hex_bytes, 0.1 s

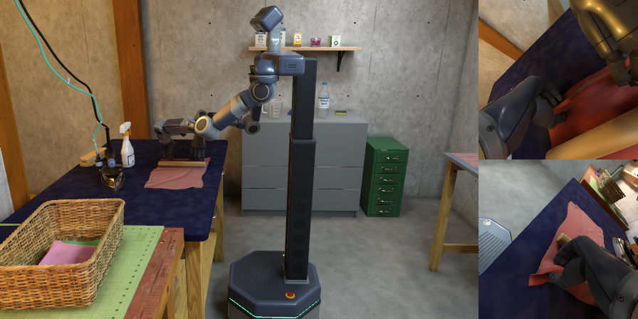R -197 635 1888, 0 100 0, -3 0 -100, 24, tips 15 24 125, 21 63 126, 4 62 126, -13 64 121, -28 68 109. L -362 635 1897, 0 100 0, -3 0 -100, 23, tips 15 -27 124, 21 -66 125, 4 -63 125, -13 -64 122, -27 -66 109. Base. Camera 1511, 0 32 95, 100 0 0

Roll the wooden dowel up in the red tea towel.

7FF80A7FF800800800E037FF80F8018007EA8008007EB8018007ED8008007E180080280F800800800800D9F8007F2800800811800800813800800813800800813800800800800
